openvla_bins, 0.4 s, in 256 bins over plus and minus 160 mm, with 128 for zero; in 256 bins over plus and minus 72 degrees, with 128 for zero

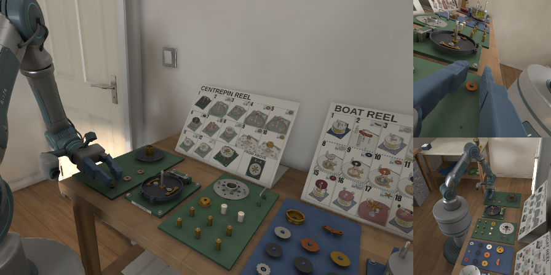R -283 123 694, 78 50 -38, -55 25 -80, 24. Base. Camera 431, 7 -93 -37

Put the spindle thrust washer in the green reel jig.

128 136 132 128 128 128 69 128 128 128
